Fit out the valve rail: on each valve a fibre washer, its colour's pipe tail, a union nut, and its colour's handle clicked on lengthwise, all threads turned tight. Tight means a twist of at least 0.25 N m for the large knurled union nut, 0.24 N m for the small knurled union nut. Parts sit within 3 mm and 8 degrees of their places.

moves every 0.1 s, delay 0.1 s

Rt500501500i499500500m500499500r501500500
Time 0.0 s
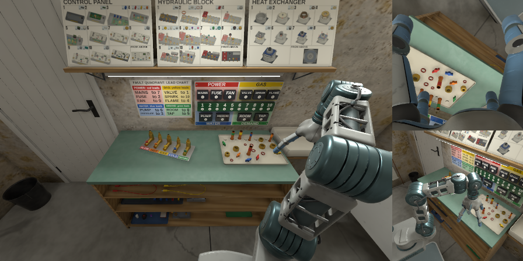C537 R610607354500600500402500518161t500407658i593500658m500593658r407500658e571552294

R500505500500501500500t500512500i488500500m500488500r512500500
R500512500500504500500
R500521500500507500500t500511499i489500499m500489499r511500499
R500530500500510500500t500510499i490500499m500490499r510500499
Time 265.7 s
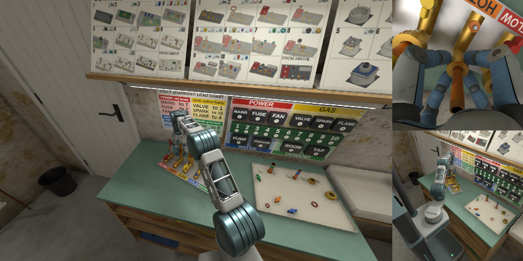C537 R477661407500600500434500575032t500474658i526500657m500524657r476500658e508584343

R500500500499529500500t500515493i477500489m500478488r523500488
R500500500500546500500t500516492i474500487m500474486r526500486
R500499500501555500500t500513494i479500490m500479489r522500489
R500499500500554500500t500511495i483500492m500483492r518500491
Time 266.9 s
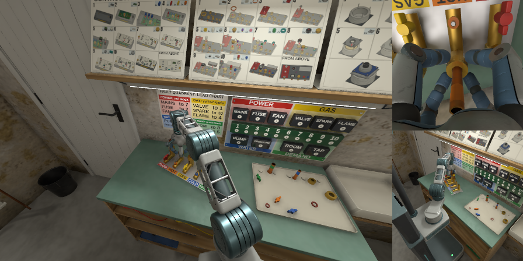C537 R477661407500600500484500599037t500471657i528500657m500527657r474500657e507584342

R501500500500462500500m500497501
R499500499500481500500t500504500i496500500m500496500
R500500500500497500500t500501500i499500500m500499500r501500500
R500500500499509500500t500507497i489500495m500488495r511500495
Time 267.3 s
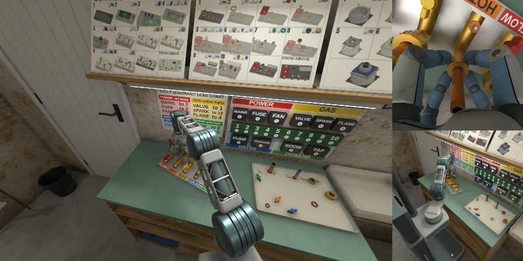C537 R477661407500600500434500575032t500474658i526500658m500525658r476500658e507584342

R500500500500529500500t500512494i481500491m500480490r519500490
R500500500500546500500t500513494i480500490m500480490r521500490
R500499499500555500500t500514493i479500489m500480489r521500489
R500499500500553500500t500516492i476500487m500476487r525500486
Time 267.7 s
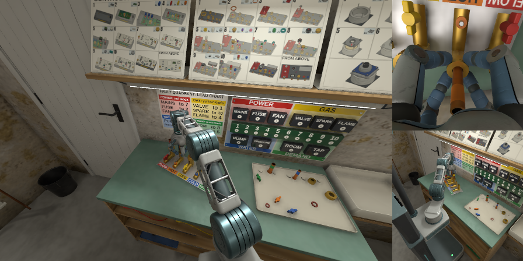C537 R477662407500600500476500597028t500476657i524500657m500523657r477500657e507584342

R500499500500534500500t500518491i473500485m500473485r527500484
R500499500500513500500i472500484m500472484r529500483
Rt500516492i475500487m500475486r526500486
Rt500512494i480500490m500481490r520500489
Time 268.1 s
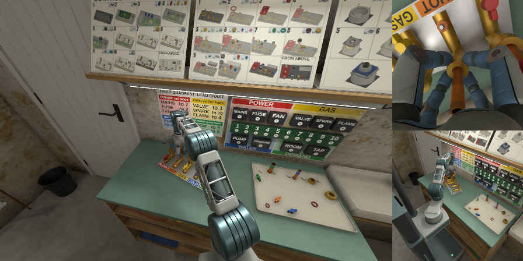C537 R477662407500600500517500599028t500476656i524500656m500522656r478500657e505585342

Rt500509496i485500493m500485493r515500493
R500499500500503500500t500503499i495500498m500495498r505500498
R500499500500506500500t500499500i501500500m500501500r499500500
R500499500500502500500t500497500i503500500m500503500r497500500
R500499500500492500500t500497500i503500500m500503500r497500500
